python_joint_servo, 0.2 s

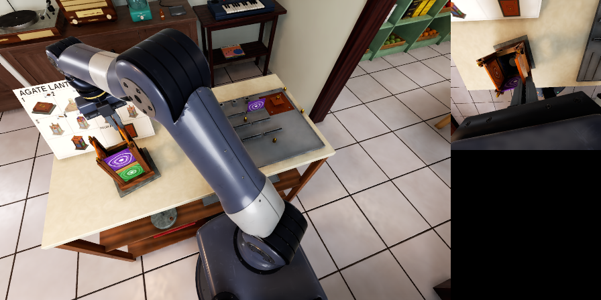R joints -35 43 57 1 82 20, 505 317 273, -4 -1 -100, 25 -97 0, 4. Torso joints 535. Base. Camera 8 132 757, 52 -18 -84, -33 -94 0
arm.servo_j([-0.611, 0.755, 0.994, 0.017, 1.430, 0.353])
arm.gripper.move(0.004)
torso.move(0.535)
base.move(0.000, 0.000, 0.000)

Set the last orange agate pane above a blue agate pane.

arm.servo_j([-0.616, 0.740, 1.054, 0.005, 1.355, 0.365])
arm.gripper.move(0.000)
